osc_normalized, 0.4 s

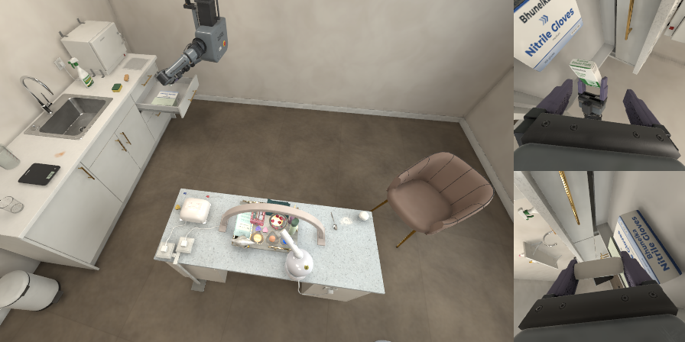R 555 21 803, 54 80 -26, -22 -17 -96, 75. L 491 127 886, 64 -58 -51, 47 -22 85, 94. Base. Camera -994 1919 2246, 17 -55 -82, -96 -29 0

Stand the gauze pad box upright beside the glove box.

[-0.010, 0.007, 0.073, 0.553, 0.344, 0.077, -0.56, 0.061, -0.058, -0.093, 0.000, 0.000, 0.000, -0.99, 0.000, 0.000, 0.000]
